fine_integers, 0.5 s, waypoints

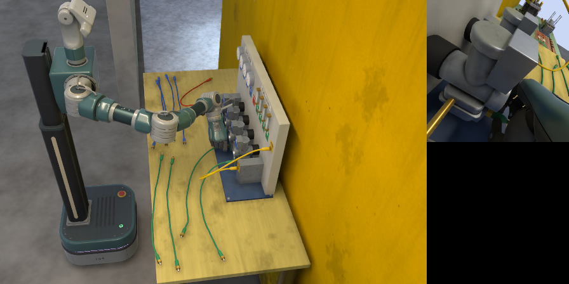R 629 -181 38, 17 0 -99, 2 -100 0, 1, tips 18 35 106, 18 57 108, 7 46 62, -10 43 56, -22 42 51. Base. Camera 336 -1467 1295, 14 72 -68, 99 -14 5
62917,-18091,3752,-31295,-364,-2645,109,1811,3519,10566,1845,5696,10759,670,4561,6224,-978,4280,5609,-2231,4182,5110,0,0,0

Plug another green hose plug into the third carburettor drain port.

63360,-17910,3752,-31293,-269,-2616,0,2146,5571,9348,2242,3804,9461,672,4512,6142,-984,4287,5607,-2204,4176,5119,0,0,0
